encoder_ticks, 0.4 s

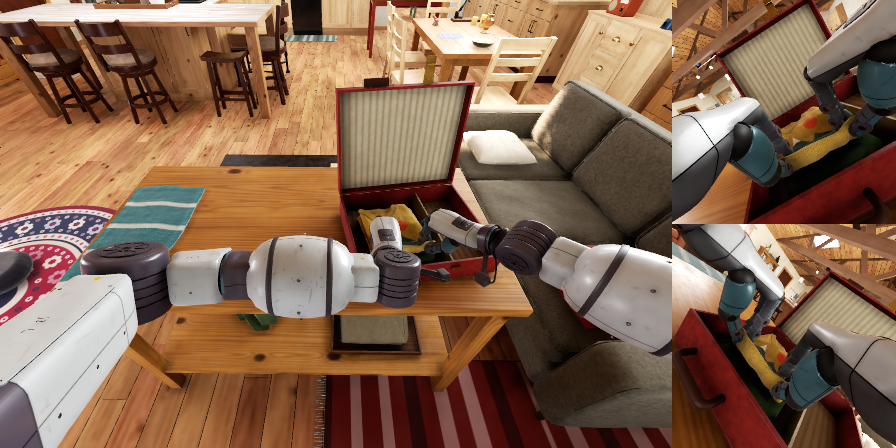R joints 57 64 -55 110 47 -20 11, 709 -243 869, 39 18 -90, 69 59 42, 1, tips 26 40 153, 30 63 155, 6 59 154. L joints 82 19 -92 108 -4 -91 97, 692 -124 869, 44 -2 -90, -90 -9 -43, 2, tips 19 -40 153, 31 -62 155, 4 -63 155. Torso joints 483. Base. Head 0 45. Camera 195 0 1449, 71 0 -71, 0 -100 0
2692,2779,1419,3303,2588,1818,2178,1,26,40,153,30,63,155,6,59,154,2984,2263,1001,3273,2008,1014,3148,2,19,-40,153,31,-62,155,4,-63,155,483,0,0,2048,2047,2560

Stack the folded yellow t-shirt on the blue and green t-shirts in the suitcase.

2690,2781,1420,3305,2587,1820,2178,0,25,76,139,28,37,143,7,49,148,2982,2263,1000,3276,2004,1010,3148,0,26,-77,139,28,-38,143,7,-51,148,483,0,0,2048,2047,2560
